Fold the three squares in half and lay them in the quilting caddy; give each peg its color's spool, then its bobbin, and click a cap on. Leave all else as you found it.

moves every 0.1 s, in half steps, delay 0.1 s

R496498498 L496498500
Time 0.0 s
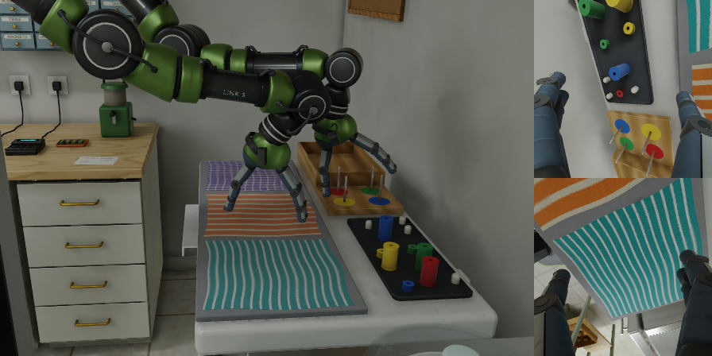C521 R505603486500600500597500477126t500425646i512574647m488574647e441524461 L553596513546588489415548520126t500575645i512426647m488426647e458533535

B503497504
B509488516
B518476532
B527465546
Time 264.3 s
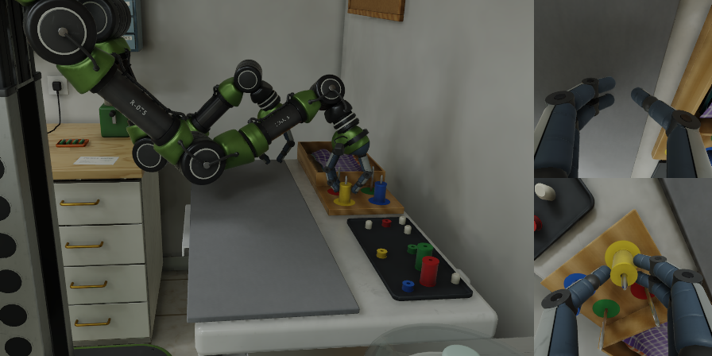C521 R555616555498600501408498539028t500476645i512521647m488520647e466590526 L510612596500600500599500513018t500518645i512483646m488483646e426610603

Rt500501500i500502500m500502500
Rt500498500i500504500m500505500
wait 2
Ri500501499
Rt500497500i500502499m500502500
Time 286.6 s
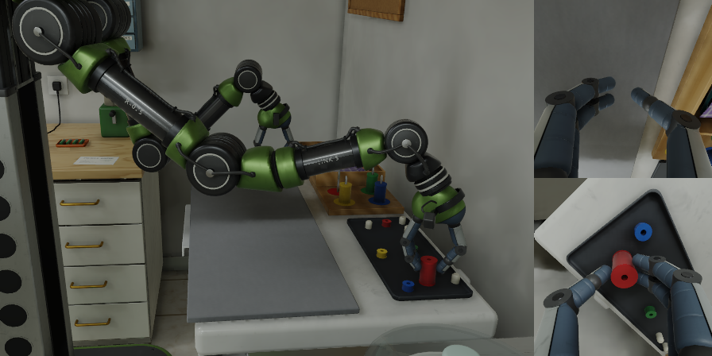C521 R581620466499600500408499539025t500478646i512519647m488520647e481580486 L510612596500600500599500513018t500518645i512483646m488483646e426611603

Rt500504499i500498499m500497499
Rt500508497i500496498m500494498
Rt500510497i500495498m500493498
Rt500507498i500495498m500495499
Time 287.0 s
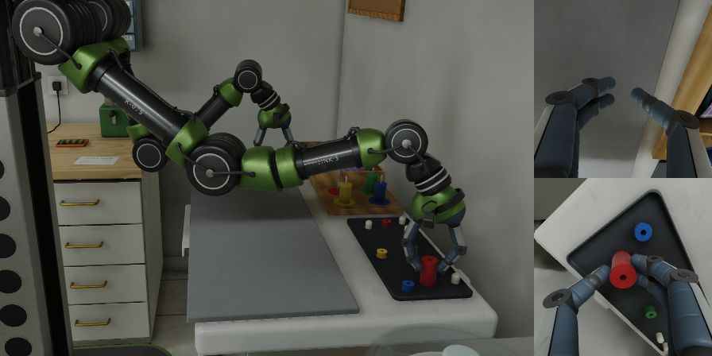C521 R581620466499600500408499539023t500478646i512517647m488519647e481580486 L510612596500600500599500513018t500518645i512483646m488483646e426611603

hold
hold
hold
hold
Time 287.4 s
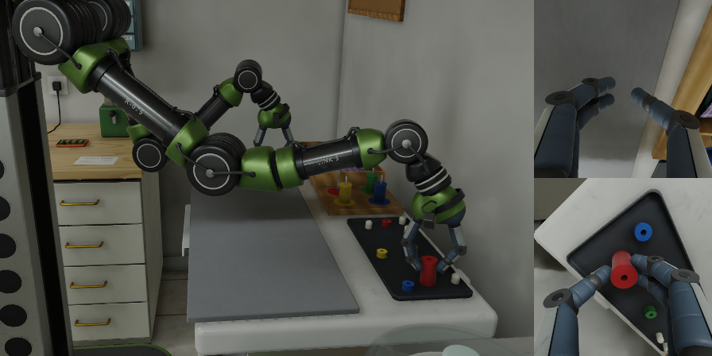C521 R581620466499600500408499539022t500479645i512517647m488518647e481580486 L510612596500600500599500513018t500518645i512483646m488483646e426611603

R498498504
hold
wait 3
R498488500
R498478500
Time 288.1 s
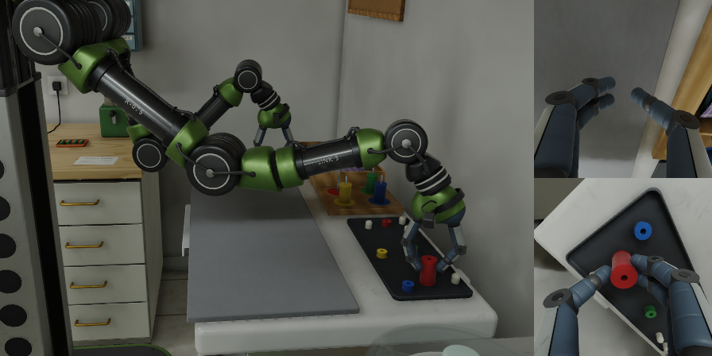C521 R581620466499600500408499539022t500479645i512517647m488518647e481580486 L510612596500600500599500513018t500518645i512483646m488483646e426611603

R498464502
R496456502
R496448506
R496442508
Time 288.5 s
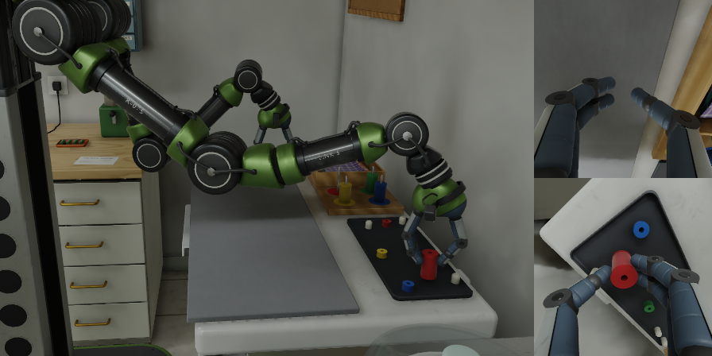C521 R581615466499600500408499539022t500479645i512517647m488518647e482579486 L510612596500600500599500513018t500518645i512483646m488483646e426611603

R493438516
R493436526500502502500
R488438539
R485440555
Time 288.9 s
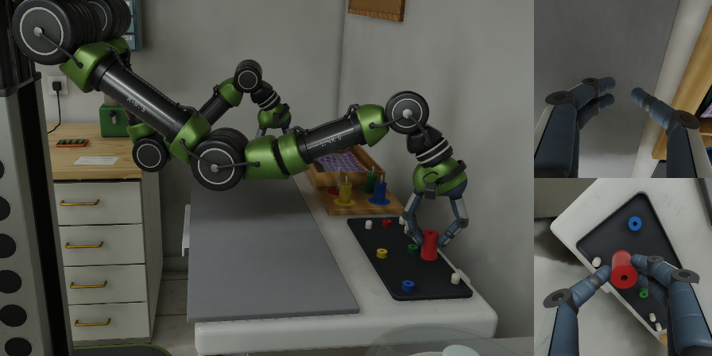C521 R581606468499600500408499539022t500479645i512517647m488518647e483578487 L510612596500600500599500513018t500518645i512483646m488483646e426611603

R478446571
R476454581502500502500t500505499m500494498
R473466587
R475476589
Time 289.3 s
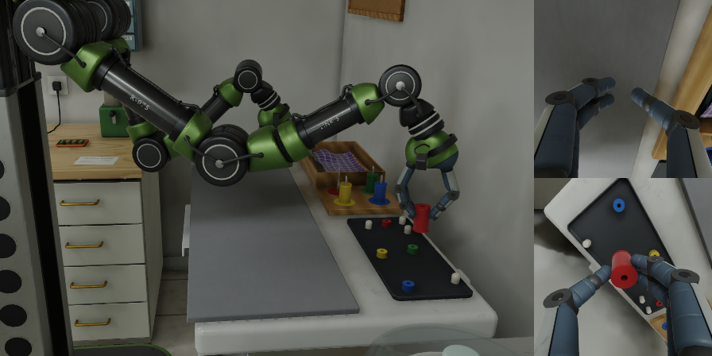C521 R578597479499600501408499540022t500479645i512517647m488518647e484577492 L510612596500600500599500513018t500518645i512483646m488483646e426611603

R473484593
R473486597
R471488599500498502500
R470488603
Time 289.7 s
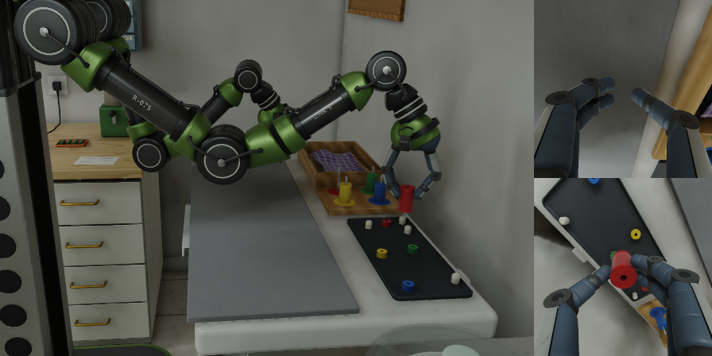C521 R574594494498600501408498540022t500479646i512517647m488518647e483579499 L510612596500600500599500513018t500518645i512483646m488483646e426611603

R472490605502500502500
R470490607502500502500
R470492607
R470492607
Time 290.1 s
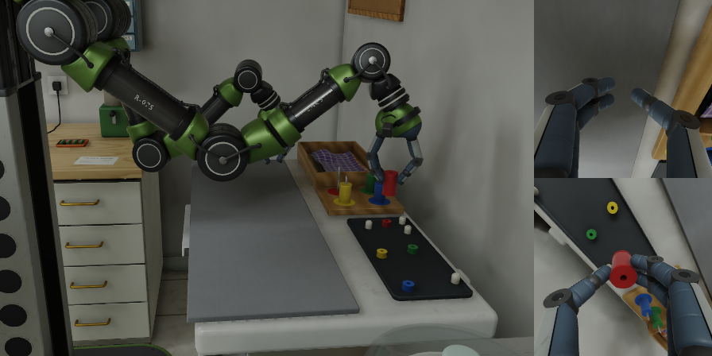C521 R569592511497600502408497540022t500479646i512517647m488518647e481581507 L510612596500600500599500513018t500518645i512483646m488483646e426611603

R470492607500500502500
R470494607
R470494605502500502500
R471496601
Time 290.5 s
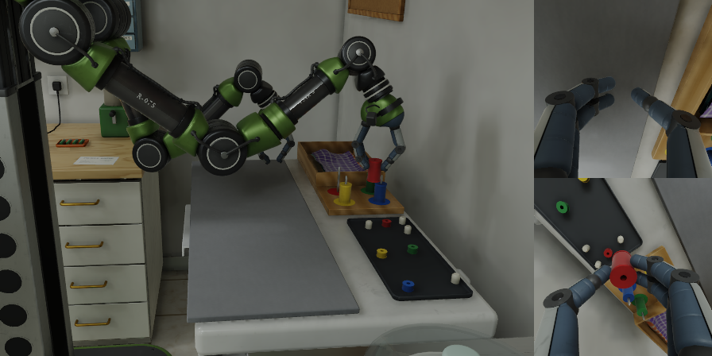C521 R564591529496600501408496539022t500479646i512517647m488518647e479581516 L510612596500600500599500513018t500518645i512483646m488483646e426611603

R473496597
R473496593
R473496589500500502500
R475498585
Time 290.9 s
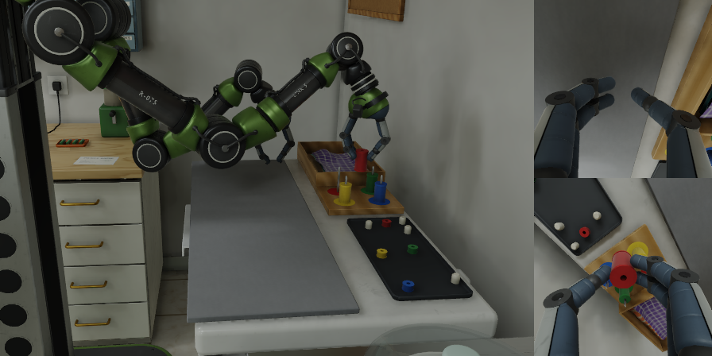C521 R560591545496600502408495539022t500479646i512517647m488518647e477580525 L510612596500600500599500513018t500518645i512483646m488483646e426611603

R478500581
R478502577
R478504571502500500500
R481506563
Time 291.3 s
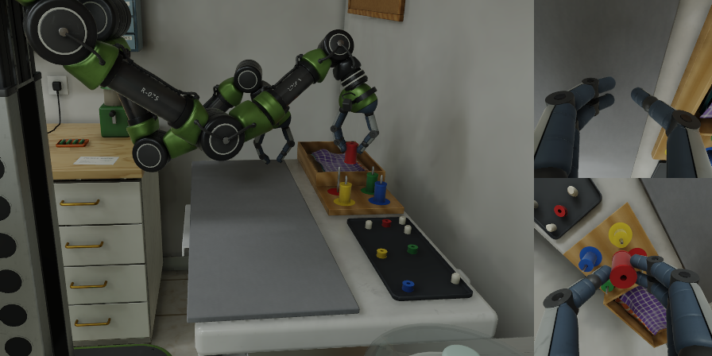C521 R556591559495600502408494539022t500479646i512517647m488518647e476578532 L510612596500600500599500513018t500518645i512483646m488483646e426611603

R483508551
R486510541
R490516530
R493520522
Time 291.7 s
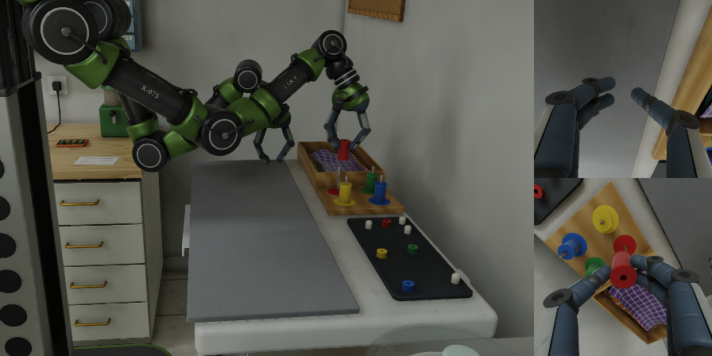C521 R554592569495600503408494539022t500479646i512517647m488518647e474577536 L510612596500600500599500513018t500518645i512483646m488483646e426611603

R495522512
R496518504
R496514500
R498508498
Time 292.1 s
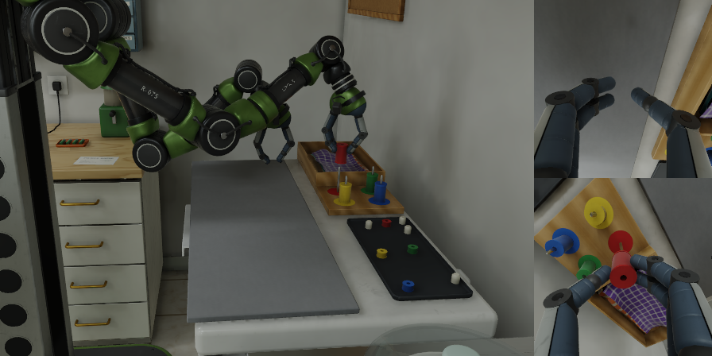C521 R553596572495600503408494539022t500479646i512517647m488518647e473578537 L510612596500600500599500513018t500518645i512483646m488483646e426611603

hold
hold
hold
hold
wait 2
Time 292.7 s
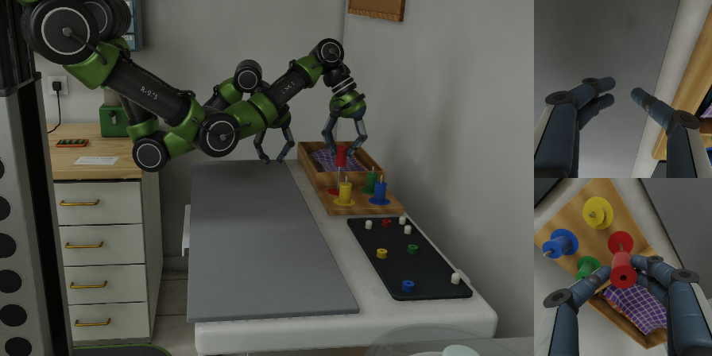C521 R553597572495600503408494539022t500479646i512517647m488518647e473578537 L510612596500600500599500513018t500518645i512483646m488483646e426611603

R498500496
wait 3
R496498498
R494498498
R492500498
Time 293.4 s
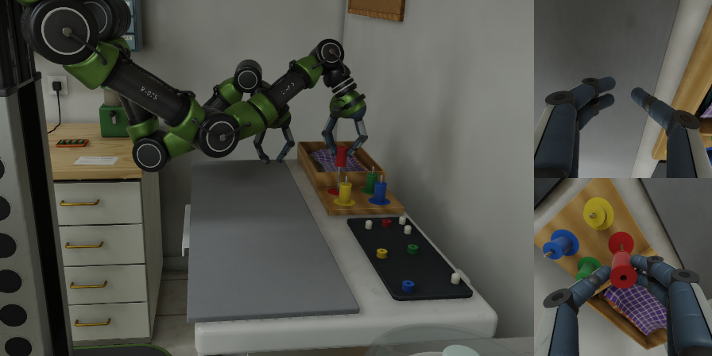C521 R553597572495600503408494539022t500479646i512517647m488518647e473578537 L510612596500600500599500513018t500518645i512483646m488483646e426611603

R494500498498500498500
R496502498t500506498i500496499
R496502498
R496504500
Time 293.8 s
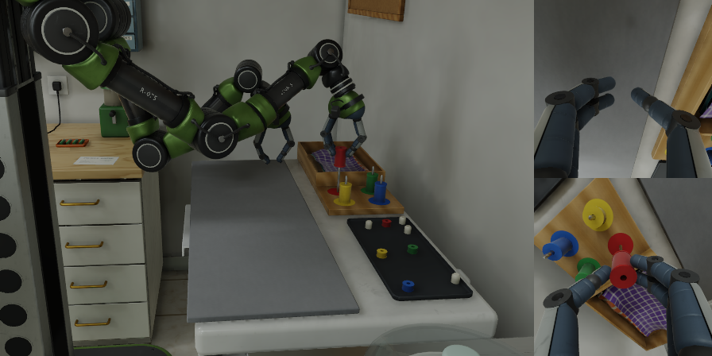C521 R552598571495600502408495539022t500479646i512517647m488518647e472579537 L510612596500600500599500513018t500518645i512483646m488483646e426611603

R498506500
R498508500
R498510498
R498510498
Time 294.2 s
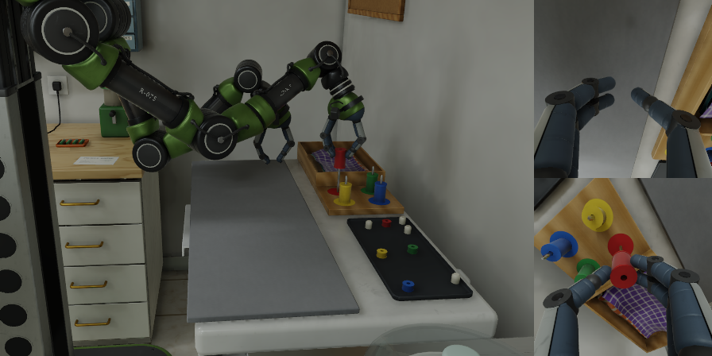C521 R552599571496600502408495539022t500479645i512517647m488518647e472580536 L510612596500600500599500513018t500518645i512483646m488483646e426611603

R498512498
R498516498
R498520500
R498526500
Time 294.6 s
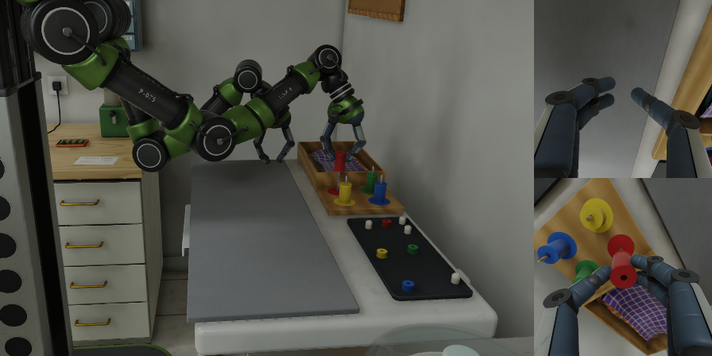C521 R552601571496600502408495539022t500479645i512517647m488518647e471580536 L510612596500600500599500513018t500518645i512483646m488483646e426611603

R498532500
R496538498
R496542498
R498540498
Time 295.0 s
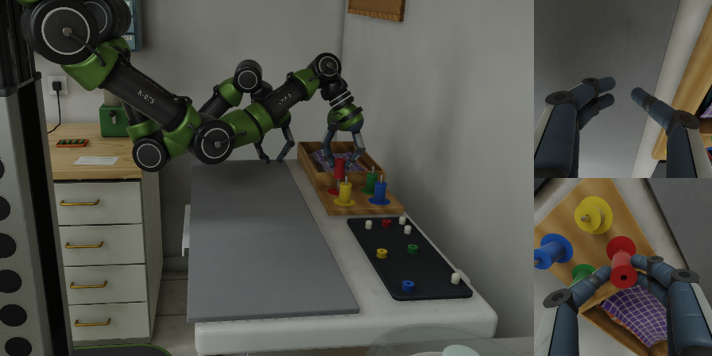C521 R552607571495600502408495539022t500479645i512517647m488518647e470582535 L510612596500600500599500513018t500518645i512483646m488483646e426611603

R498538498
R498534498
R498528498
R498516500
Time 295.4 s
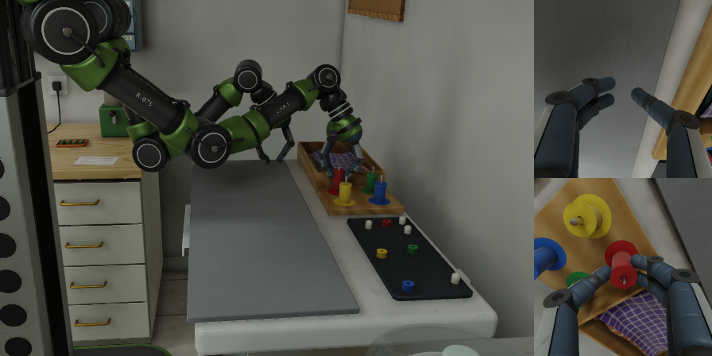C521 R552613571496600502408495539022t500479645i512517647m488518647e468584534 L510612596500600500599500513018t500518645i512483646m488483646e426611603

hold
hold
hold
Rt500504499i500497499m500496498
R498498498t500501500i500499500m500499500
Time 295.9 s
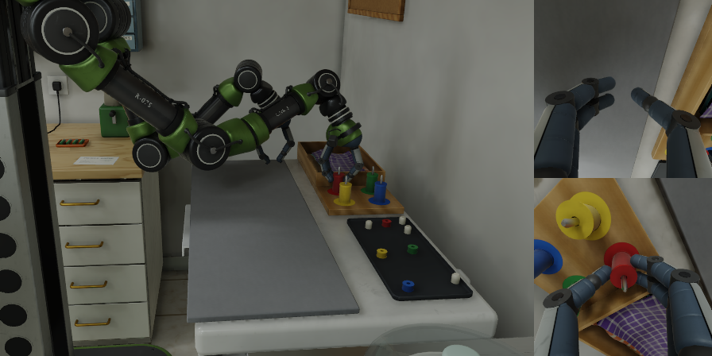C521 R552616571496600502408495539022t500479645i512517647m488518647e468585534 L510612596500600500599500513018t500518645i512483646m488483646e426611603

Rt500499500i500501500m500501500
Rt500498500i500502500m500502500
Rt500498500i500503500m500503500
Rm500502500
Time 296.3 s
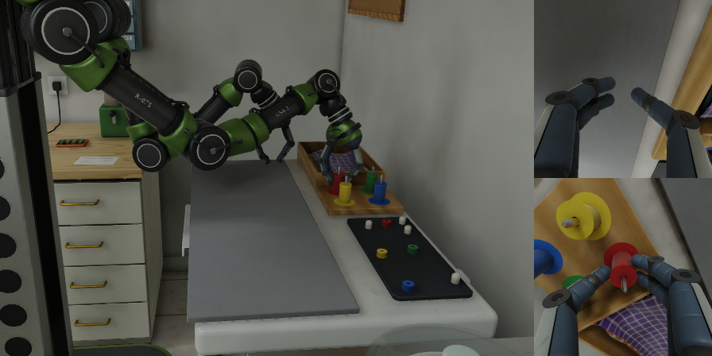C521 R552616571496600502408495539025t500477646i512519647m488520647e468585534 L510612596500600500599500513018t500518645i512483646m488483646e426610603

Ri500502500m500502500
Rt500501500i500503500
Rt500498500i500505500m500504500
hold
hold
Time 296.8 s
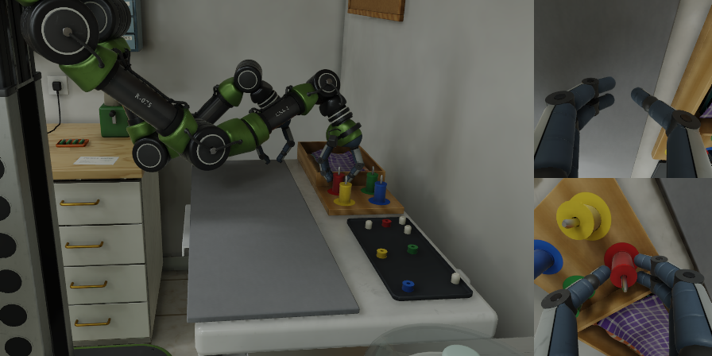C521 R552616571496600502408495539029t500476646i512522647m488522647e468585534 L510612596500600500599500513018t500518645i512483646m488483646e426610603

hold
Rt500498500i500502500m500502500
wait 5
R498496500
R498488500
R498478500
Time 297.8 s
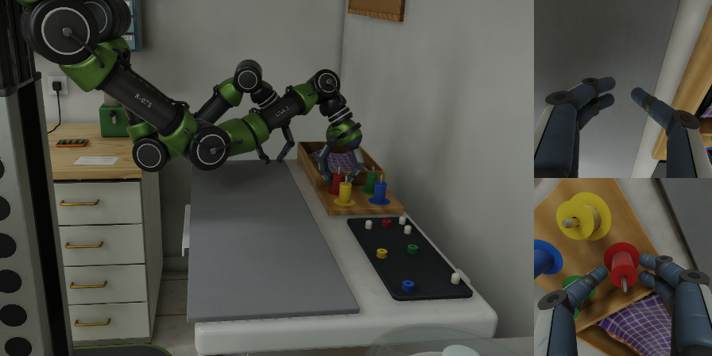C521 R552616571496600502408495539037t500473646i512527647m488526647e468585534 L510612596500600500599500513018t500518645i512483646m488483646e426610603

R498464498
R498454498
R498448498
R498448498
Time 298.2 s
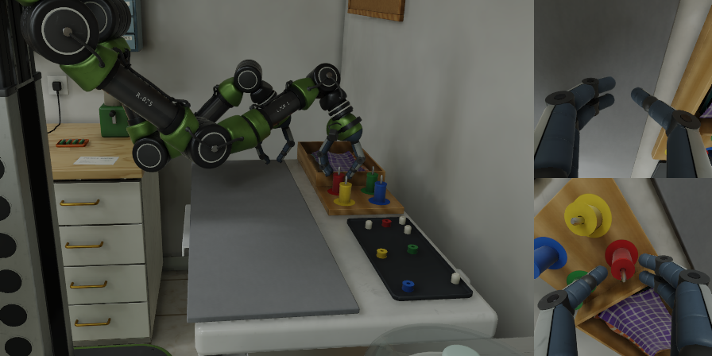C521 R552611571496600502408495539037t500473646i512527647m488526647e469584535 L510612596500600500599500513018t500518645i512483646m488483646e426610603

R498452498
R498460500
R496474498
hold
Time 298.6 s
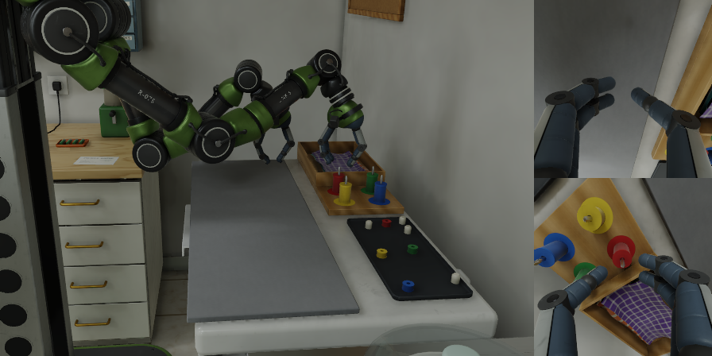C521 R552602571496600502408495539037t500473646i512527647m488526647e471581536 L510612596500600500599500513018t500518645i512483646m488483646e426610603

hold
R498498500
hold
hold
R505496486t500501500i500498500m500499500
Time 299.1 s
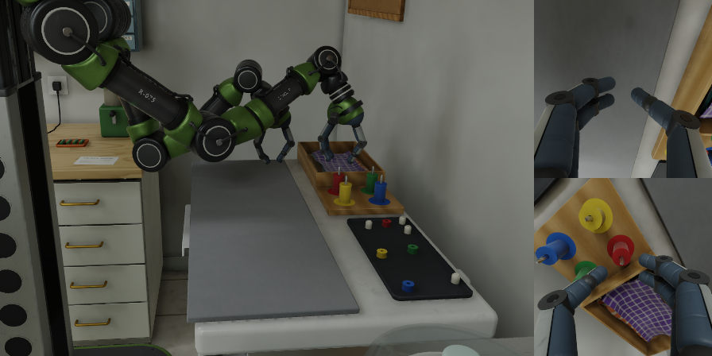C521 R552602571496600502408495539037t500473646i512527647m488526647e471581536 L510612596500600500599500513018t500518645i512483646m488483646e426610603

R513494473
R523494453t500505499i500496499m500496499
R531494440500500498500t500501500i500499500m500499500
R538496426t500501500i500499500m500498500
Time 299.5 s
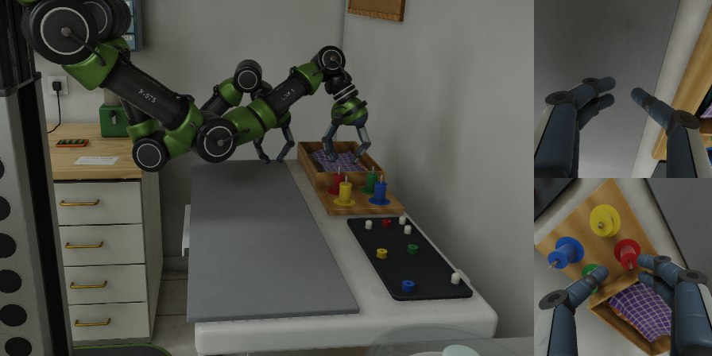C521 R555601567496600502408495540032t500475645i512524647m488525646e472580535 L510612597500600500599500513018t500518645i512483646m488483646e426610603

R545498414498500496500m500500501
R549502407t500501500i500499500m500499500
R553504401
R551510403498500498500i500499500m500498500
